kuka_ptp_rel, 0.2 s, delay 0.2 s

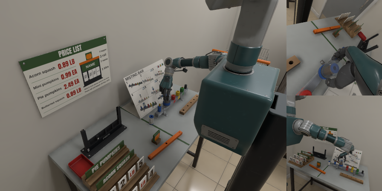R joints 52 60 -66 60 113 -87 -115, 469 -395 127, -2 -1 -100, -28 96 -1, 56, tips 15 11 125, 24 82 125, 6 82 126, -10 41 64, -22 40 57. Torso joints 887. Base. Camera -9 523 833, 49 -66 -57, -80 -60 0

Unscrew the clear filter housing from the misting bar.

PTP_REL {A1 -5.62, A2 6.74, A3 0.23, A4 10.94, A5 -0.67, A6 19.70, A7 21.22}
SET_ring({ring_x 0.0, ring_y -1.0, ring_z 0.6})
